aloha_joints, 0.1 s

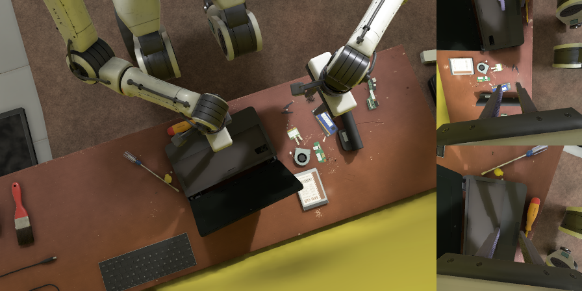R joints 31 6 -46 87 26 -104 130, 430 -49 461, 0 0 -100, -99 -12 0, 53. L joints 53 41 -61 101 64 -97 -33, 452 211 552, 0 0 -100, -99 -10 0, 39. Torso joints 96. Camera 610 -95 1523, -14 5 -99, 32 95 0
[0.929, 0.721, -1.072, 1.768, 1.117, -1.697, -0.569, 0.30, 0.539, 0.100, -0.796, 1.514, 0.458, -1.819, 2.267, 0.41, 0.096]

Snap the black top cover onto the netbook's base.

[0.929, 0.721, -1.072, 1.769, 1.117, -1.697, -0.569, 0.30, 0.532, 0.101, -0.798, 1.497, 0.451, -1.797, 2.259, 0.36, 0.096]
